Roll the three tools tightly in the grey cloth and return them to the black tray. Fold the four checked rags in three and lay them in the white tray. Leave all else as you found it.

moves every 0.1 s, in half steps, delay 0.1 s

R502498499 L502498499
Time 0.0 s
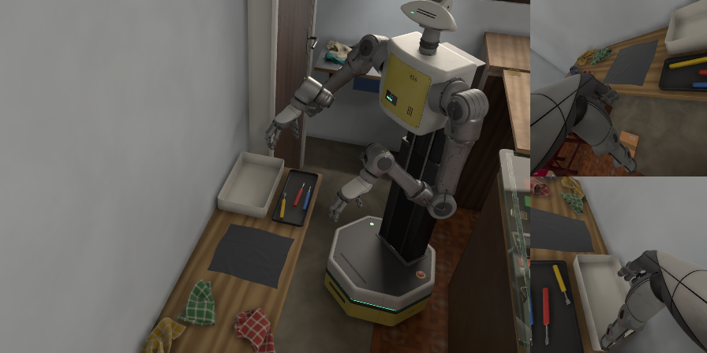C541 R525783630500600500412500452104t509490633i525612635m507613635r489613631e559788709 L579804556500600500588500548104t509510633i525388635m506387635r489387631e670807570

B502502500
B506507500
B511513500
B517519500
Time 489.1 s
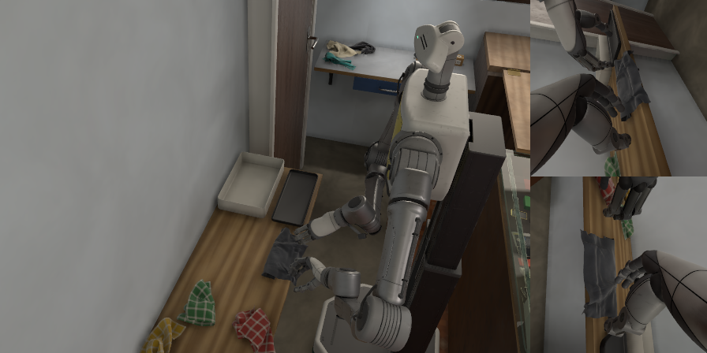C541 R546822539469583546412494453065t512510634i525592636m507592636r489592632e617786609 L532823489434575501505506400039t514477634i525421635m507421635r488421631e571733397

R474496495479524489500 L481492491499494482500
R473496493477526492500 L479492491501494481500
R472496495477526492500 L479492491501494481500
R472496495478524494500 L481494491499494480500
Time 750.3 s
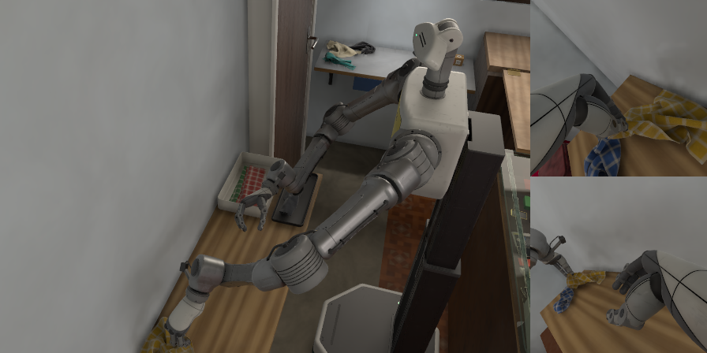C541 R495799530502547412400500498036t514524634i525576635m507577635r488577632e579759636 L446809433498600497560503580000t517455635i518442636m506446635r489449631e525707418

L512430530502514499500t503475489e508458483
L512434530501514498500t503475489e505462488
L511436532501514498500t503475489e506462490
L514440536501514498500t503475489
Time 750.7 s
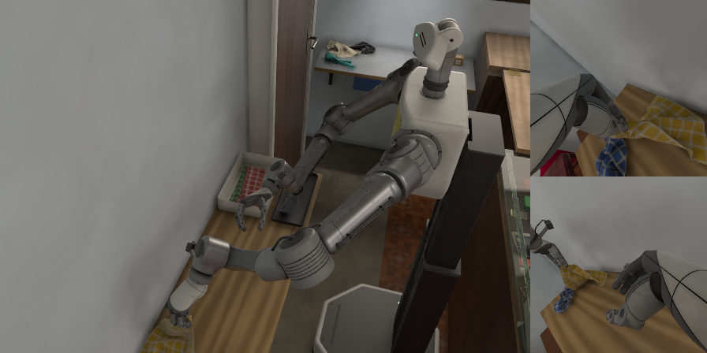C541 R495799530502547412400500498036t514524634i525576635m507577635r488577632e579759636 L448794439498600498568503574000t517456635i518443636m506446635r489449631e528696413

L516442537501516498500t503475489
L519442542501518498500t503475489
L523444548502518499500t503475489
L525444549502520499500t503475489
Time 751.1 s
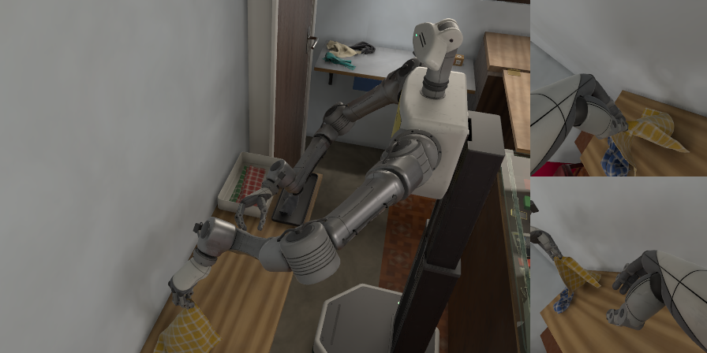C541 R495799530502547412400500498036t514524634i525576635m507577635r488577632e579759636 L451782447499600499576501565000t517456635i518443636m506446635r489449631e530689411

L528446551501520498500t503475489
L528448551499520498500t503475489
L528450551499520498500t503475489
L527454549501518498500t503475489e502476499
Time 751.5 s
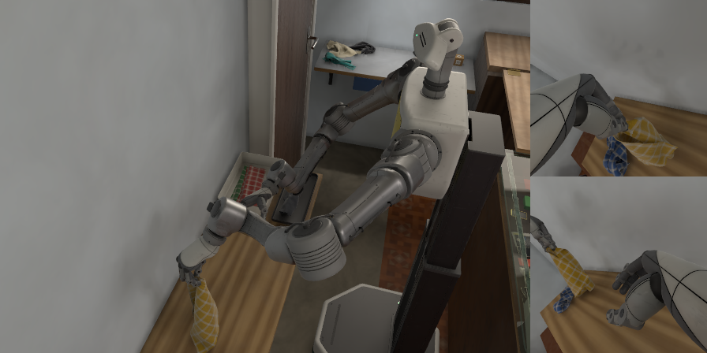C541 R495799530502547412400500498036t514524634i525576635m507577635r488577632e579759636 L456770458499600499585501553000t517456635i518443636m506446635r489449631e532684409

L527458547502516499500t503475489e497478505
L528460544500516500500t503475489
L528460544500516500500t503475489
L529464546499516498500t503475489
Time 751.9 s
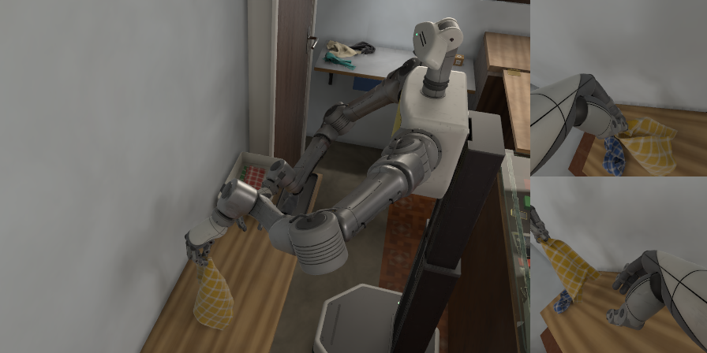C541 R495799530502547412400500497036t514524634i525576635m507577635r488577632e579759636 L462761468499600500591501541000t517456635i518443636m506446635r489449631e533679408

L529462548499516498500t503475489
L529464548500516500500t503475489
L528466544502516499500t503475489
L527470538502514499500t503475489
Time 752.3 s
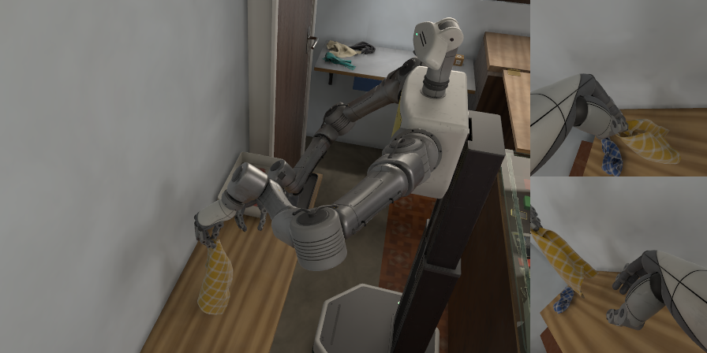C541 R495799530502547412400500498036t514524634i525576635m507577635r488577632e579759636 L468753479500600500596500528000t517456635i518443636m506446635r489449631e532676409

L525476533500512500500t503475489
L519482526500508500500t503475489
L513486519499506498500t503475489
Lt503475489
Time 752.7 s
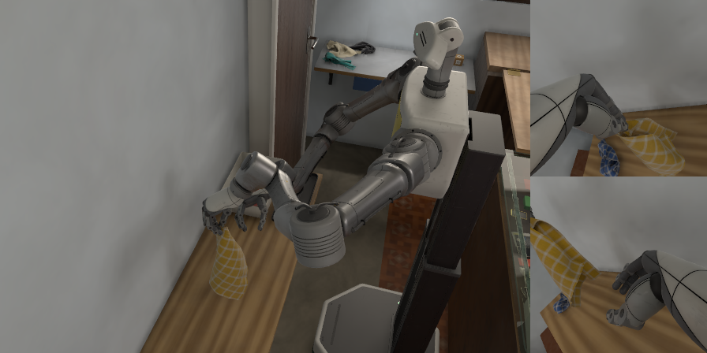C541 R495799530502547412400500498036t514524634i525576635m507577635r488577632e579759636 L472748485499600500598501521000t517456635i518443636m506446635r489449631e532675410

Lt503475489
Lt503475489
Lt503475489
Lt503475489
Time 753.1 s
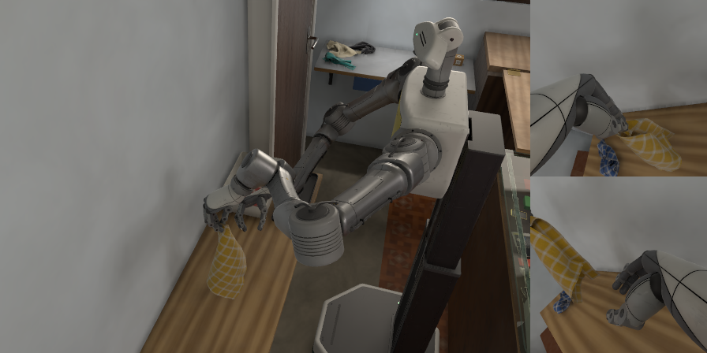C541 R495799530502547412400500498036t514524634i525576635m507577635r488577632e579759636 L473748486500600500598500520000t517456635i518443636m506446635r489449631e532675410

Lt503475489
Lt503475489
Lt503475489
Lt503475489
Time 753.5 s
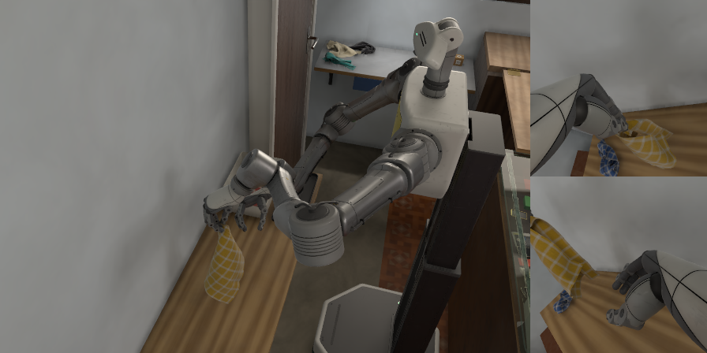C541 R495799530502547412400500498036t514524634i525576635m507577635r488577632e579759636 L473748486501600500598500520000t517456635i518443636m506446635r489449631e532675410

Lt503475489
Lt503475489
Lt503475489
Lt503475489
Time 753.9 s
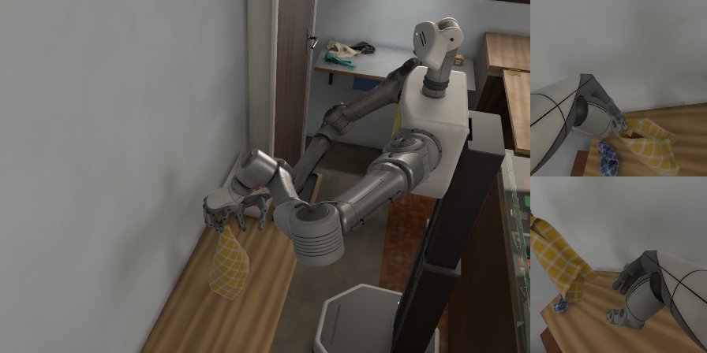C541 R495799530502547412400500498036t514524634i525576635m507577635r488577632e579759636 L473748486501600500598500520000t517456635i518443636m506446635r489449631e532675410

Lt503475489
Lt503475489
Lt503475489
Lt503475489
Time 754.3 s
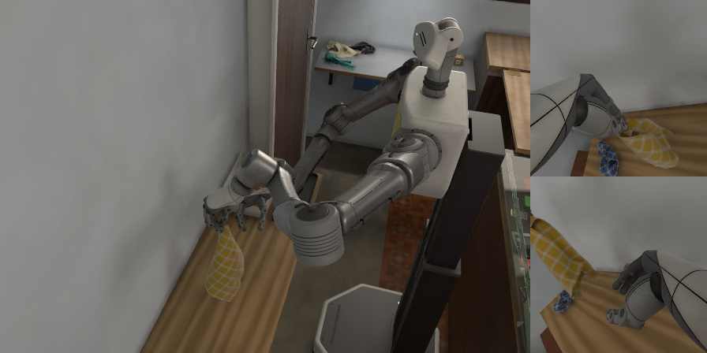C541 R495799530502547412400500498036t514524634i525576635m507577635r488577632e579759636 L473748486501600500598500520000t517456635i518443636m506446635r489449631e532675410

Lt503475489
Lt503475489
Lt503475489
Lt503475489
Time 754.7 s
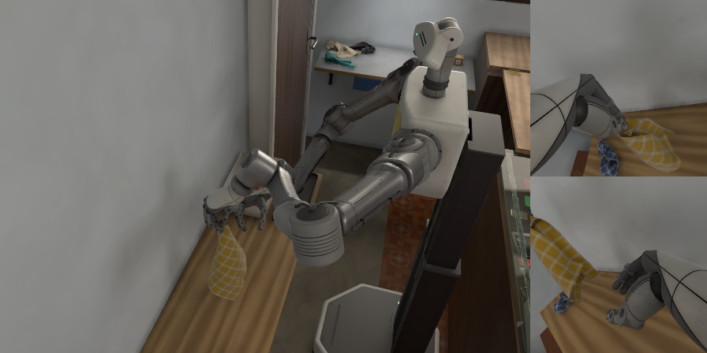C541 R495799530502547412400500498036t514524634i525576635m507577635r488577632e579759636 L473748486501600500598500520000t517456635i518443636m506446635r489449631e532675410

Lt503475489
Lt503475489
Lt503475489
Lt503475489
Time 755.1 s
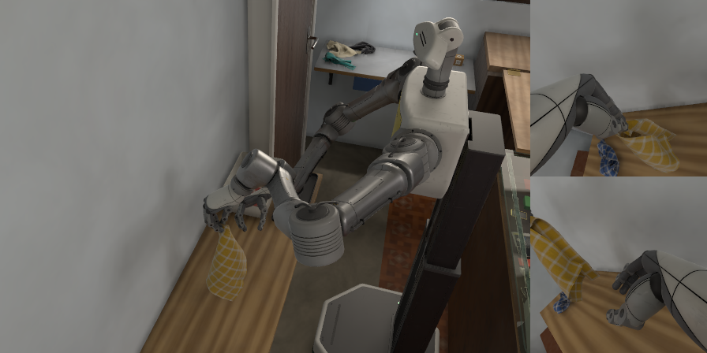C541 R495799530502547412400500498036t514524634i525576635m507577635r488577632e579759636 L473748486501600500598500520000t517456635i518443636m506446635r489449631e532675410

Lt503475489
Lt503475489
Lt503475489
Lt503475489
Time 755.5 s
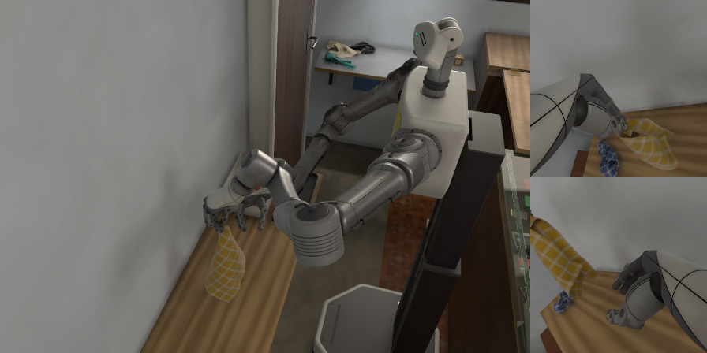C541 R495799530502547412400500498036t514524634i525576635m507577635r488577632e579759636 L473748486501600500598500520000t517456635i518443636m506446635r489449631e532675410

Lt503475489
Lt503475489
Lt503475489
Lt503475489
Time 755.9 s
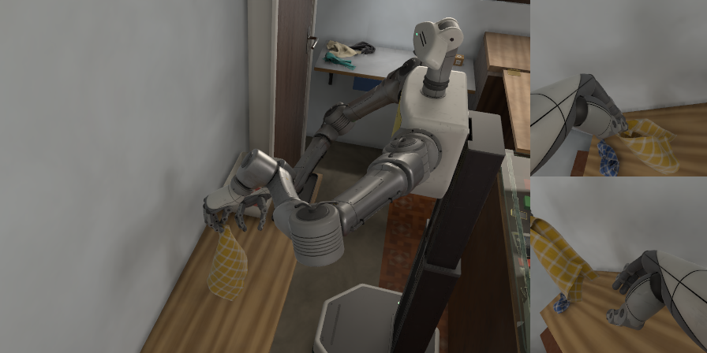C541 R495799530502547412400500498036t514524634i525576635m507577635r488577632e579759636 L473748486501600500598500520000t517456635i518443636m506446635r489449631e532675410

Lt503475489
Lt503475489
Lt503475489
Lt503475489
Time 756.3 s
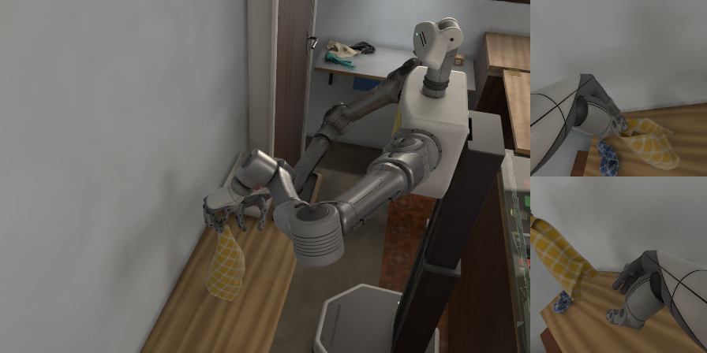C541 R495799530502547412400500498036t514524634i525576635m507577635r488577632e579759636 L473748486501600500598500520000t517456635i518442636m506446635r489449631e532675410

Lt503475489
Lt503475489
Lt503475489
Lt503475489
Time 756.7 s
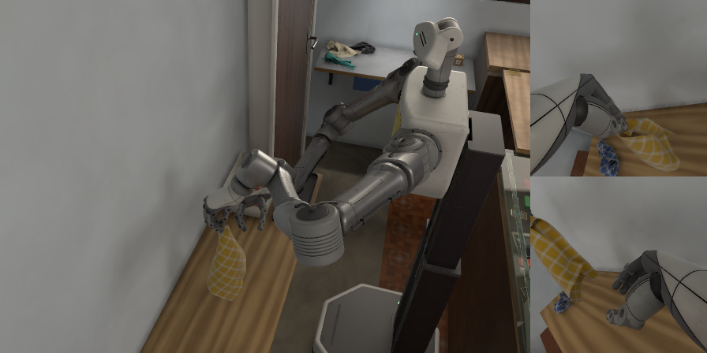C541 R495799530502547412400500498036t514524634i525576635m507577635r488577632e579759636 L473748486501600500598500520000t517456635i518442636m506446635r489449631e532675410

Lt503475489
Lt503475489
Lt503475489
Lt503475489
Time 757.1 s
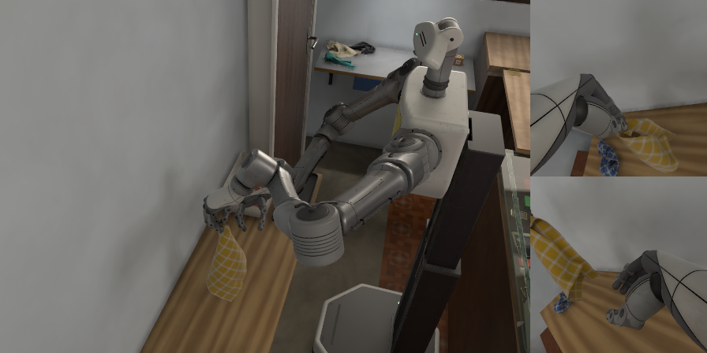C541 R495799530502547412400500498036t514524634i525576635m507577635r488577632e579759636 L473748486501600500598500520000t517456635i518442636m506446635r489449631e532675410

Lt503475489
Lt503475489
R501496502498500501500 L504496507501502502500t503475489
R497492505496500499500 L506492513501504502500t503475489
R496490507493502498500 L509488518500508500500t503475489
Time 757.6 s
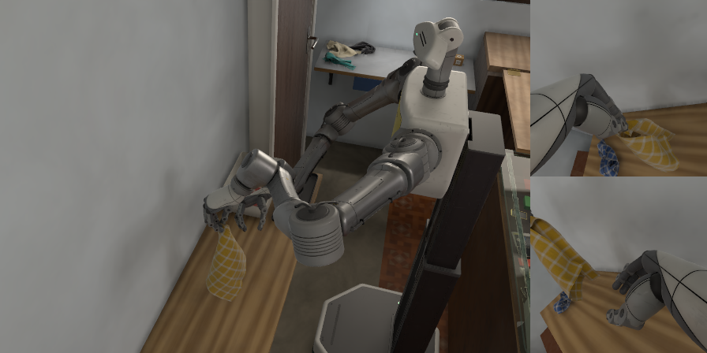C541 R495799530502547412400500498036t514524634i525576635m507577635r488577632e580759635 L473748486500600500598500519000t517456635i518442636m506446635r489449631e531675410

R492488510493502498500 L511486524500510500500t503475489e491492513
R490484511491500498500 L512484528500512500500t503475489
R489482511489500499500 L511482532500514500500t503475489
R489482511489502499500 L511482534500516500500t503475489
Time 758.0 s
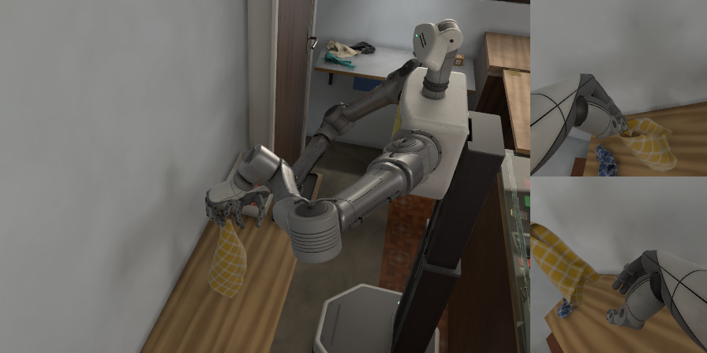C541 R493797531502542409400501498036t514524634i525576635m507577635r488577632e579760636 L475745491500600500599500512000t517456635i518442636m506446635r489449631e530673412

R489482511489502497500 L513482534500516500500t503475489
R487480512489502497500 L513480534500516500500t503475489
R487478514487502497500 L512480536500516500500t503475489
R487480514487502497500 L512482536500516500500t503475489
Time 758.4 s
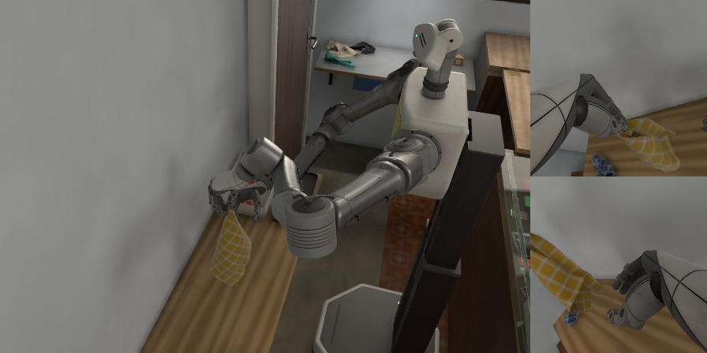C541 R489793533502534406400503499036t514524634i525576635m507577635r488577632e579759636 L477742498500600500600500500000t517456635i518442636m506446635r489449631e528673414

R487482512489502497500 L514482536500516500500t503475489
R488482509489500499500 L513482534502516499500t503475489
R490482509489502499500 L512482530502514499500t503475489
R492484508491502498500 L511484526500512500500t503475489
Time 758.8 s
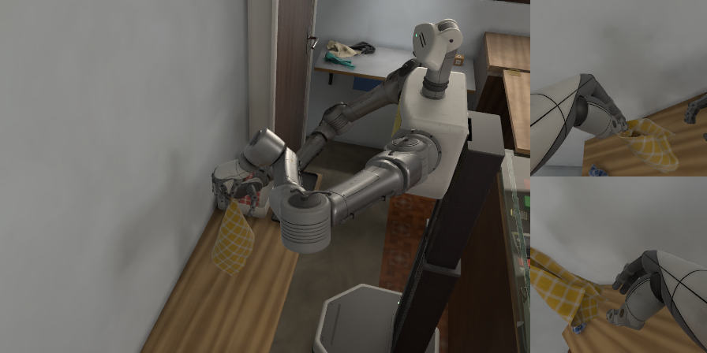C541 R486788536502525403400505499036t514524634i525576635m507577635r488577632e579759636 L479738505500600500599500488000t517456635i518442636m506446635r489449631e526672416

R494488508493502498500 L509488525500512500500t503475489
R494490508494500500500 L508490521500510500500t503475489
R495492505494500500500 L506492515500506500500t503475489
R499492504 L506494509t503475489
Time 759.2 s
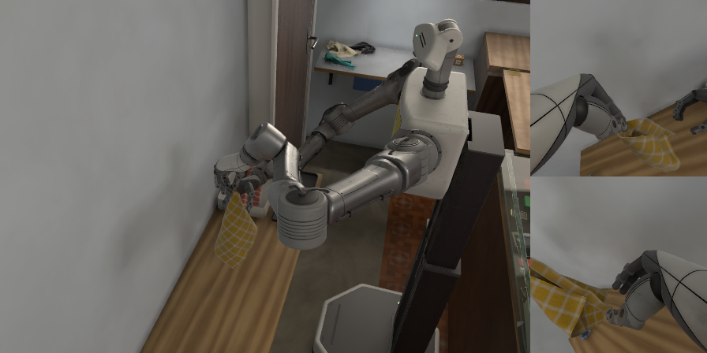C541 R484786537502520402400507500036t514524634i525576635m507577635r488577632e579759636 L480736510500600500598500480000t517456635i518442636m506446635r489449631e525671418

Lt503475489
Lt503475489
L502496501t503475489
Lt503475489
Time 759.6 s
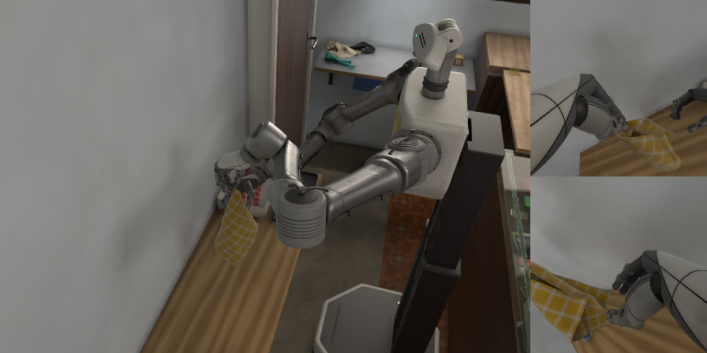C541 R483785538501518402400507500036t514524634i525576635m507577635r488577632e579759636 L481735511500600500598500479000t517456635i518442636m506446635r489449631e524671418

Lt503475489
Lt503475489
Lt503475489
Lt503475489
